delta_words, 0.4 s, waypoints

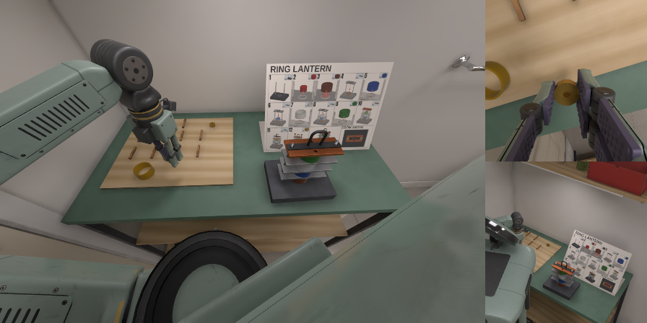R -210 364 303, -1 100 -1, 96 1 -29, 23. Base. Head -27 52. Camera 482, 0 79 62, 100 0 0

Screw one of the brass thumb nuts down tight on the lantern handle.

R right 117 up 95 away 30 cw 19 close 10 B500500500
